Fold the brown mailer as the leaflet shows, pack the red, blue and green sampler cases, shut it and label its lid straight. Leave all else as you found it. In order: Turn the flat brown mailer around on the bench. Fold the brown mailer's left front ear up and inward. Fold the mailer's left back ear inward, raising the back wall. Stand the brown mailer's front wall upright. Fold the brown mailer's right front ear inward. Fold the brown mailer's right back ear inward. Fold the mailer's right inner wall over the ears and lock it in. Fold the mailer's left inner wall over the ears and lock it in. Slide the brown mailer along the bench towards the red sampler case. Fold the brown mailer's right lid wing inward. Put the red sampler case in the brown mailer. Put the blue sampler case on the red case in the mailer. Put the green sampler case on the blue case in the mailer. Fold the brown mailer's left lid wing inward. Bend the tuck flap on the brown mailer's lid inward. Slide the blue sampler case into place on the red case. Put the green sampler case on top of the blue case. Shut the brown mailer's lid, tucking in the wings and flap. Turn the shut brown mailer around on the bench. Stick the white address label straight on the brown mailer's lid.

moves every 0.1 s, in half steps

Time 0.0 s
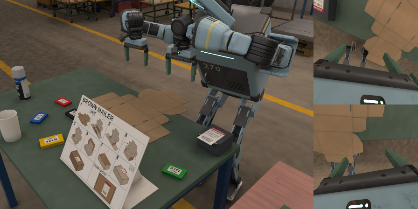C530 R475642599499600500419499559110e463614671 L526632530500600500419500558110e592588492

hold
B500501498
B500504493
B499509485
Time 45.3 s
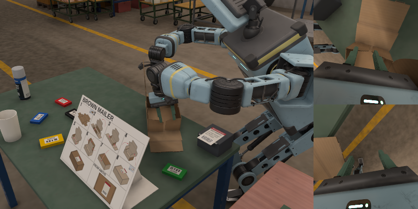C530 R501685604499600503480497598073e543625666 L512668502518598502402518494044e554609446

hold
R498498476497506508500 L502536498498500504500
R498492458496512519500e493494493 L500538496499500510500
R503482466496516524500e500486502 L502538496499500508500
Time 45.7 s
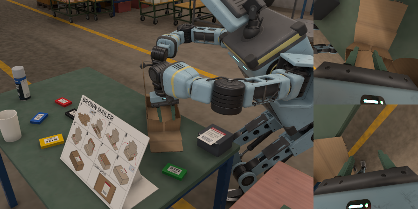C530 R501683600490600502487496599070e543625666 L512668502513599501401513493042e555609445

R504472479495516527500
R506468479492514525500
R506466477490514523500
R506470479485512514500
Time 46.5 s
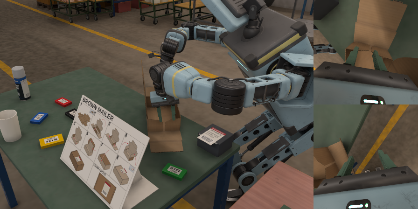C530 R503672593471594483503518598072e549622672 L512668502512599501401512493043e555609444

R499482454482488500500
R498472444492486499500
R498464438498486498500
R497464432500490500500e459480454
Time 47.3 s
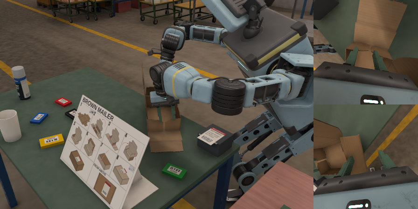C530 R503662574473593475494524597073e539619661 L512668502512599502401512493043e555609444

hold
hold
R498510462486502505489
R501516428473502509480
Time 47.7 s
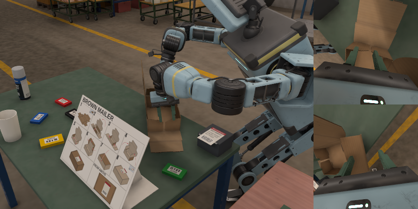C530 R503663569470590469494530595064e539620661 L512668502512599501401512493043e555609444

R502520425469502509500
R500518442471504507492
R499510454483504506500e492518485
R498504458495504509500e483502474
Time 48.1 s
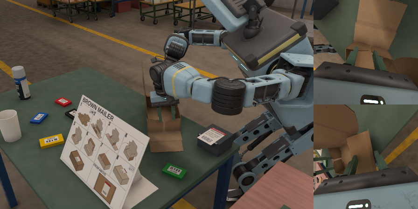C530 R504665558464582456494545589049e538627658 L512668502512599501401512493043e555609444

R494500460503504512500
R492502465508506515496
R489508473512508517500
R488514481516508518500
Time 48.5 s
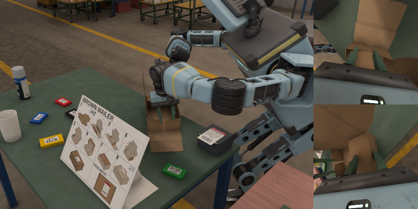C530 R503665551452579463494539592046e533627649 L512668502512599502401512493043e555609444

R485520491522506518500
R483524496528504519494
R480530500530504519500
R478536502530502515493e485496453
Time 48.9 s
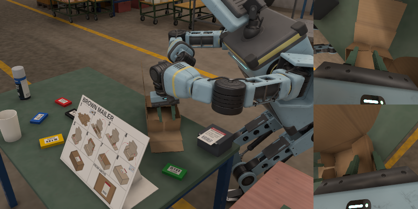C530 R501669551439577481493518598036e529626640 L512668502512599502401512493043e555609444

R476538504531502509500e487496455
R478538504531500505495e490498457
R479538510526500501500e493500469
R479538512520500500500
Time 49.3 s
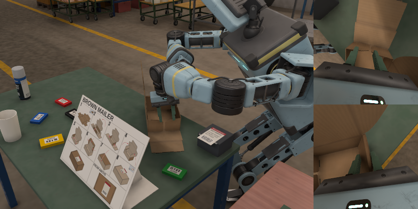C530 R498675552437577496493499600030e527625631 L512668502512599502401512493043e555609444

R485524514514500499500
R491508511508500499470
R493500511
R493496515
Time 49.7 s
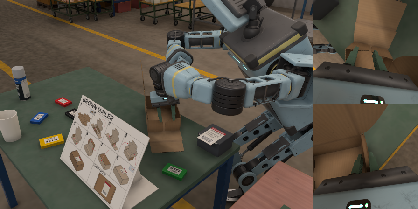C530 R497675553437577497491497600017e527625631 L512668502512599502401512493043e555609444

R493500513
hold
R493504511
hold
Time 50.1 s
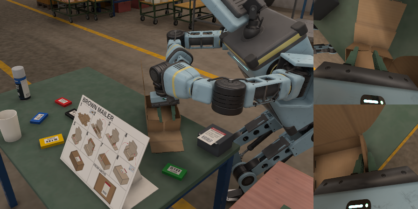C530 R497675553437577497491497600012e527624632 L512668502512599502401512493043e555609444

hold
hold
hold
hold
R495504507508504499518
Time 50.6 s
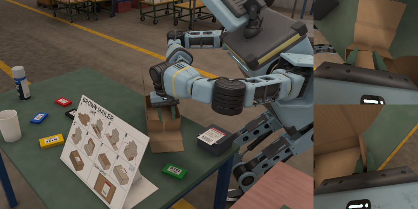C530 R497675554437577497492497600008e527624632 L512668502512599501401512493043e555609444

hold
hold
hold
R496502498502500500500
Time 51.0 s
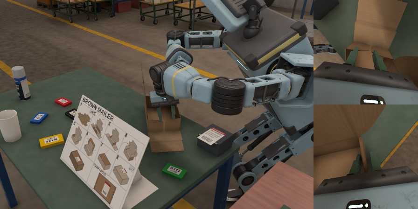C530 R496675555437577500493494600026e527624631 L512668502512599502401512494043e555609444

R490506497500498500500
R485510495500496500500
R489508495502496500500
R496504496502498500474
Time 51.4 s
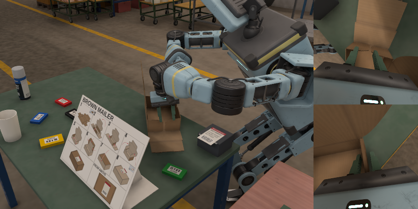C530 R495676554437577499491494599026e527625631 L512668502512599502401512494043e555609444

R498498498
R498496500
R498496498
hold
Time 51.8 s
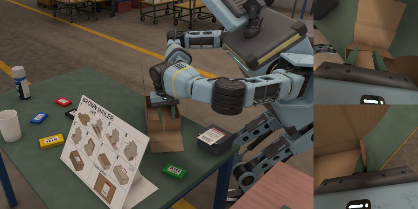C530 R495675554437577498490495599008e527624631 L512668502512599501401512493043e555609444

R498504498502500500500
hold
hold
R496528500504500500508
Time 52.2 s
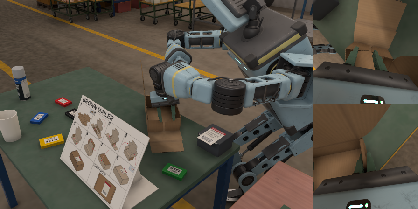C530 R495675554437577497490496599008e527624632 L512668502512599501401512493043e555609444

R496552500e501522492
R498562500506500499508e499520488
R498562502e501524488 L502532496
R498558500504500500508 L502504496
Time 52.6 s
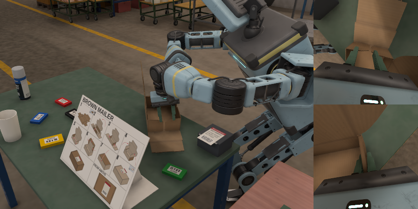C530 R495679554439579497490496599010e527626632 L512668502512599501401512494043e555609444

R494546501 L501474494500502498500
R492512501499502508500 L496470484500516500500
R492480501495502511527 L493482471500530502500
R492474501 L494498464502536502500
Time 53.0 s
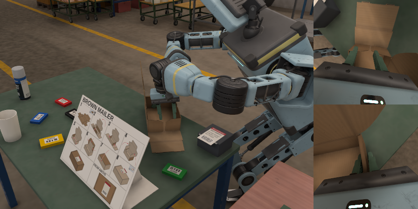C530 R495678554440580496490498599023e527626633 L512664499512599500401512505046e557607442

R496482500499500508500 L498496464502538502500
L498498464502538502500
L494500464502538502500
L496500464502538502500
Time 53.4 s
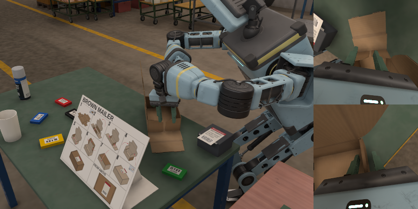C530 R494676554437578495490498600037e527625633 L511663491510599499406510532046e560608438

L496500464500536502500
L496500464500536502500
L496500464502538500497e516494482
Re498494498 L499504466502538502500e516498484
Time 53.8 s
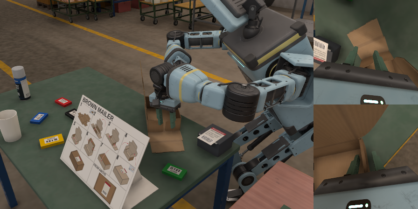C530 R494676554437578495490498600037e527625633 L511663483509600497419509557043e563608434

L499510470502536502497
L501518472502536502500
L501522472502538502497
L501524474500538502500
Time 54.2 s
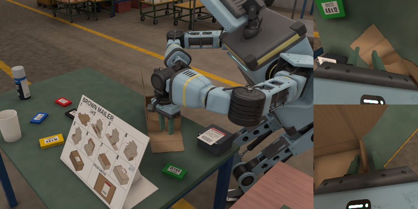C530 R494676554437578495490498600037e527625633 L511666477506600497437506578037e567610430

L501524474500538502497
L501524474502538502500
L501526474502538502497
L501526474502536502500
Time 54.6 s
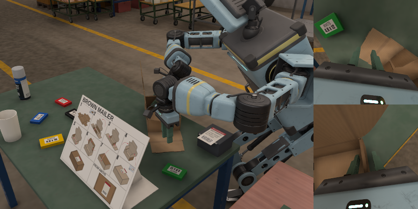C530 R494676554437578495490498600037e527625633 L511671471504600496461505592031e570613427

L501524474502536502497
L503524474502538502500
L503524474500538502497e517504486
L502526476500534502500
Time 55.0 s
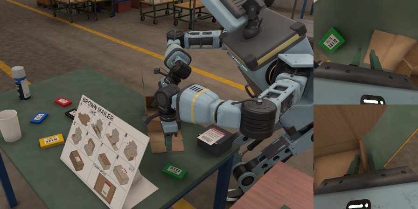C530 R494676554437578495490498600037e527625633 L512677466501600497488503599025e574615424

L500528480502530502497
L501534486502520500500
L501536492500510500497
L500524498
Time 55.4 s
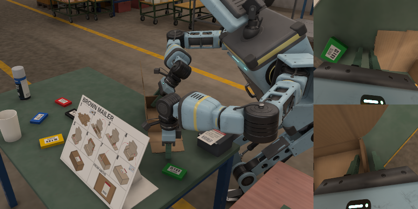C530 R494676554437578495490498600037e527625633 L512683462500600498504502600019e575618422

L500510500500500500497
hold
L502510498498500500497
hold
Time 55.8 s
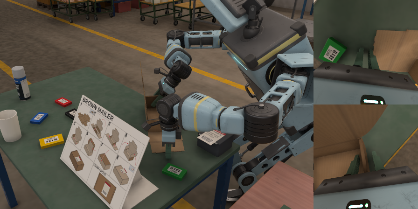C530 R494676554437578495490498600037e527625633 L512683463500600498505502600014e575618422

L502510496498498498497
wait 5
R500500498
hold
hold
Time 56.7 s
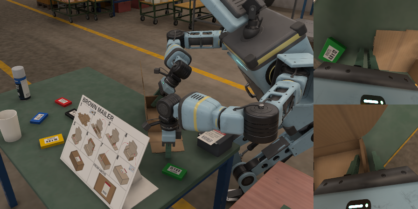C530 R494676554437578495490498600037e527625633 L512683463500600498504502600012e575618422

hold
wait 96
R498516500498500500472 L501508492498498500503
R498528500496498498500 L501506492
R498524500 L502502502
